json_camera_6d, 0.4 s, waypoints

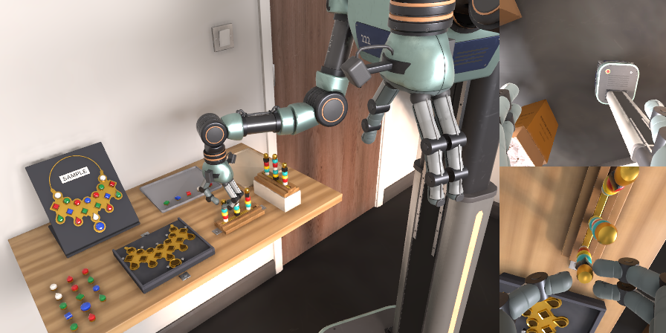R -78 110 1158, 8 87 49, 87 18 -46, 18, tips 0 -18 129, 12 17 131, -12 17 131. L 180 -10 485, 8 87 49, -29 -45 84, 126, tips 0 75 145, 12 -74 147, -12 -74 147. Base. Camera 739, -8 -87 -49
{"right": {"position": [-0.078, 0.110, 1.158], "rotation": [0.484, -0.465, 0.741, 0.872, 0.179, -0.456], "gripper": 0.018, "thumb": [0.000, -0.018, 0.129], "index": [0.012, 0.017, 0.131], "middle": [-0.012, 0.017, 0.131]}, "left": {"position": [0.180, -0.010, 0.485], "rotation": [-0.953, 0.210, -0.218, -0.293, -0.454, 0.841], "gripper": 0.126, "thumb": [0.000, 0.075, 0.145], "index": [0.012, -0.074, 0.147], "middle": [-0.012, -0.074, 0.147]}, "base": [0.000, 0.000, 0.000]}

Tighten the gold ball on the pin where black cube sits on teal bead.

{"right": {"position": [-0.077, 0.111, 1.158], "rotation": [0.354, -0.482, 0.801, 0.932, 0.115, -0.343], "gripper": 0.018, "thumb": [0.000, -0.019, 0.129], "index": [0.012, 0.017, 0.130], "middle": [-0.012, 0.016, 0.131]}, "left": {"position": [0.180, -0.010, 0.485], "rotation": [-0.953, 0.209, -0.219, -0.293, -0.453, 0.842], "gripper": 0.126, "thumb": [0.000, 0.075, 0.145], "index": [0.012, -0.074, 0.147], "middle": [-0.012, -0.074, 0.147]}, "base": [0.000, 0.000, 0.000]}
